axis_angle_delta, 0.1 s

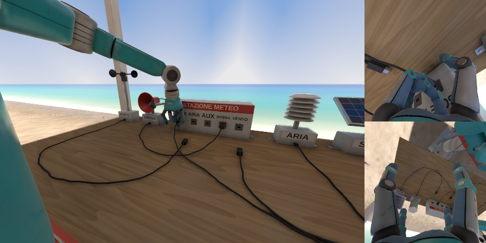R 386 -162 490, 0 0 -100, 0 100 0, 126, tips 0 -73 123, 72 0 123, 0 72 123, -72 0 123. L 508 458 49, 16 7 -98, -35 94 1, 46, tips 0 45 123, -11 0 99, 0 -15 123, 17 0 78. Base. Head 44 17. Camera 143 64 227, 69 66 -30, 69 -72 0

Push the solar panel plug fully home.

right position: 0.1 0.1 0.0; rotation: -0.35 0.93 0.08 0.1
left position: 1.0 0.6 0.3; rotation: 0.22 -0.87 0.43 0.6; thumb: 0.0 0.0 0.0; index: -0.5 0.0 -0.6; middle: 0.0 0.1 0.0; ring: 0.0 0.0 0.2
base: 0.0 0.0 0.0
head: -0.2 0.0
